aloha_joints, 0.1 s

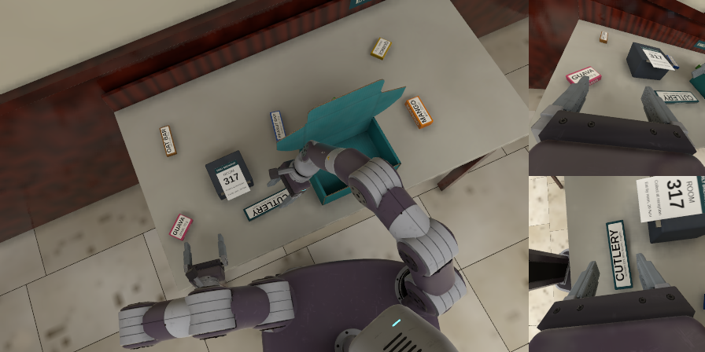R joints -30 32 42 72 -127 -42 -125, 387 139 853, -20 50 -84, 93 37 0, 67. L joints 94 47 46 117 -80 -75 155, 260 377 846, 95 8 -31, 12 -99 10, 94. Torso joints 680. Base. Camera 31 147 2119, 31 2 -95, -10 -99 -6
[1.638, 0.817, 0.807, 2.037, -1.393, -1.307, 2.703, 1.00, -0.524, 0.566, 0.731, 1.249, -2.222, -0.736, -2.175, 0.71, 0.680, 0.000, 0.000, 0.000]

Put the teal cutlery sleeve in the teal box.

[1.638, 0.818, 0.807, 2.036, -1.393, -1.307, 2.703, 1.00, -0.523, 0.568, 0.735, 1.247, -2.218, -0.733, -2.180, 0.71, 0.680, 0.000, 0.000, 0.000]
